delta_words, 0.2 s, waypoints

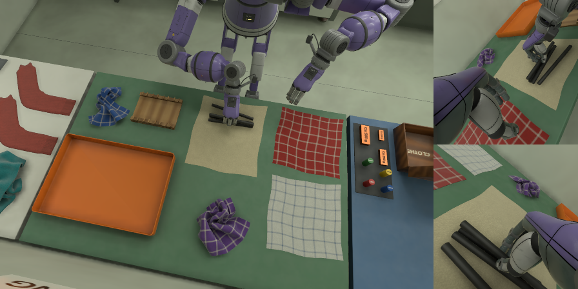R 86 939 500, 0 100 0, -11 0 -99, 9, tips 16 33 124, 21 57 125, 4 56 126, -13 53 122. L 324 808 550, 1 100 0, 65 0 76, 45, tips 15 -17 124, 21 -77 126, 4 -77 125, -12 -78 122. Base. Camera 971, 2 93 38, 100 -2 0

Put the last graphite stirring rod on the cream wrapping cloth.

R down 2 ccw 3 close 9t498514496i499492497m500498499r501496498 L right 0 close 1t500500500i500501500m500501500r500500500 B500500500
